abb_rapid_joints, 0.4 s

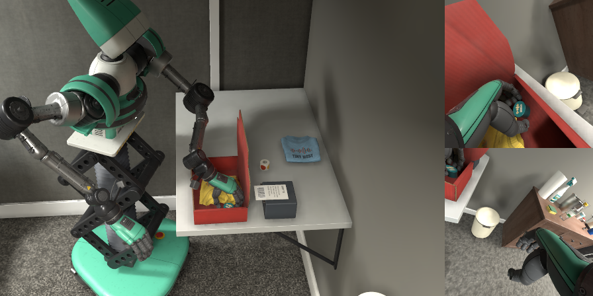R joints 38 124 -80 132 24 -12 77, 286 -458 89, 0 0 -100, 100 -10 0, 50, tips 15 14 125, 21 79 125, 4 79 125, -13 80 121, -28 82 109. L joints 62 -3 -86 76 15 -85 89, 488 -137 31, 7 1 -100, -99 -13 -7, 46, tips 15 -16 124, 21 -77 125, 4 -77 125, -13 -77 122, -28 -79 110. Torso joints 273. Base. Camera 871 -1501 1381, -22 76 -61, 96 28 0
T_ROB_R: MoveAbsJ [38.1,124.0,-79.8,131.7,23.8,-11.8,76.6], vmax, fine, tool0;
T_ROB_R: g_MoveTo 49.8;
T_ROB_R: Set_thumb [14.8,14.3,124.5];
T_ROB_R: Set_index [21.0,79.0,125.3];
T_ROB_R: Set_middle [4.3,79.2,125.0];
T_ROB_R: Set_ring [-12.9,80.2,121.5];
T_ROB_R: Set_little [-27.5,81.6,109.4];
T_ROB_L: MoveAbsJ [61.8,-2.6,-86.2,76.0,15.3,-84.8,88.9], vmax, fine, tool0;
T_ROB_L: g_MoveTo 45.6;
T_ROB_L: Set_thumb [14.7,-16.3,124.2];
T_ROB_L: Set_index [20.9,-76.8,125.5];
T_ROB_L: Set_middle [4.0,-77.0,125.3];
T_ROB_L: Set_ring [-12.6,-76.9,121.5];
T_ROB_L: Set_little [-27.8,-79.2,109.7];
Set_torso [273.2];
Set_base [0.0,0.0,0.0];

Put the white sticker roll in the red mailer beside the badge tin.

T_ROB_R: MoveAbsJ [38.0,124.2,-79.7,131.8,23.8,-11.8,76.6], vmax, fine, tool0;
T_ROB_R: g_MoveTo 50.3;
T_ROB_R: Set_thumb [14.8,14.4,124.5];
T_ROB_R: Set_middle [4.6,79.3,124.9];
T_ROB_R: Set_little [-27.9,81.8,109.6];
T_ROB_L: MoveAbsJ [65.9,-0.7,-85.8,82.2,19.4,-89.1,88.7], vmax, fine, tool0;
T_ROB_L: g_MoveTo 45.4;
T_ROB_L: Set_thumb [14.8,-15.7,124.2];
T_ROB_L: Set_index [20.9,-76.7,125.5];
T_ROB_L: Set_middle [3.9,-77.5,125.3];
T_ROB_L: Set_ring [-12.5,-76.3,121.5];
T_ROB_L: Set_little [-27.7,-79.0,109.7];
Set_base [0.0,0.1,0.0];
